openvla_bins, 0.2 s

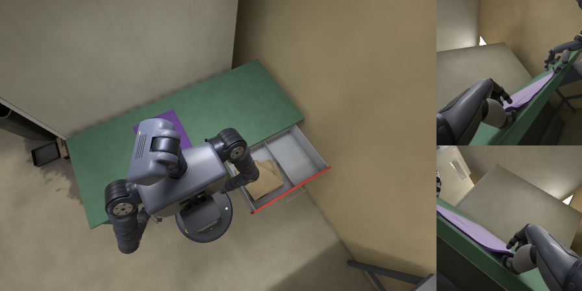R -140 158 1382, -60 -32 73, -39 -67 -62, 6, tips 15 32 124, 15 64 126, 6 43 72, -10 41 64, -21 39 59. L -376 280 1328, 27 -47 84, -21 82 53, 7, tips 15 -32 124, 15 -63 125, 6 -43 73, -10 -40 66, -22 -40 58. Base. Camera 2183, 1 -38 -92

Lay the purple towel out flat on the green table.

131 128 128 128 128 128 26 128 128 128 128 128 128 128 128 129 128 128 128 128 128 128 127 130 127 128 128 128 22 128 128 128 128 128 128 129 128 129 128 128 128 128 128 128 128 128 128
